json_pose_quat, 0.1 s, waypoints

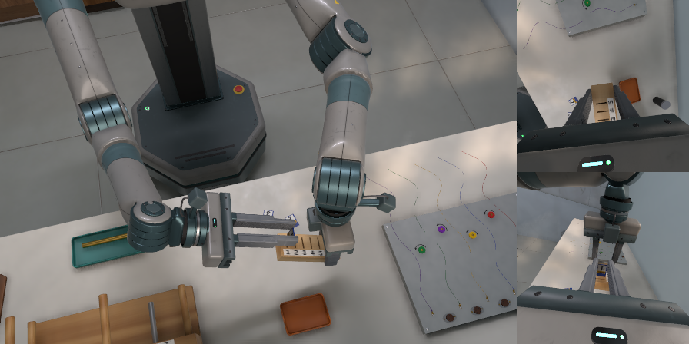R 808 145 200, 16 92 -35, 98 -12 14, 23. L 836 224 124, 13 3 -99, 98 -13 13, 49. Camera 1028 43 974, -42 9 -90, 24 97 -1
{"right": {"position": [0.808, 0.145, 0.200], "rotation": [0.334, -0.589, -0.572, -0.463], "gripper": 0.023}, "left": {"position": [0.836, 0.224, 0.124], "rotation": [0.033, 0.749, 0.659, 0.061], "gripper": 0.049}}

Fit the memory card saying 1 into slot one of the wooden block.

{"right": {"position": [0.809, 0.144, 0.194], "rotation": [0.331, -0.587, -0.576, -0.463], "gripper": 0.002}, "left": {"position": [0.836, 0.225, 0.124], "rotation": [0.031, 0.749, 0.660, 0.060], "gripper": 0.039}}
